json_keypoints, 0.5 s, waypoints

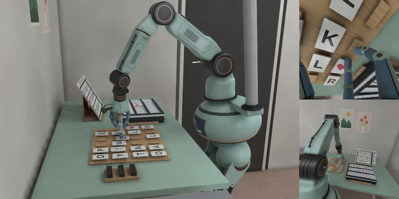R 464 -43 40, -1 -23 -97, -7 -97 23, 84, tips 0 -111 128, 17 10 147, -18 7 146. Base. Camera 612 1329 541, -20 -94 -26, -98 21 0
{"arm": {"points": [465.3, -15.8, 156.6, 467.8, 7.7, 27.9, 460.2, -93.4, 51.4], "thumb": [0.0, -111.4, 128.3], "index": [16.8, 10.3, 146.7], "middle": [-17.7, 6.8, 146.5]}, "base": [0.0, 0.0, 0.000]}

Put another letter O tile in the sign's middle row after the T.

{"arm": {"points": [477.6, -18.0, 156.6, 480.0, 5.8, 28.2, 472.4, -94.6, 50.9], "thumb": [0.0, -109.8, 130.0], "index": [16.8, 9.8, 146.3], "middle": [-17.7, 7.0, 145.9]}, "base": [0.2, -0.3, 0.000]}
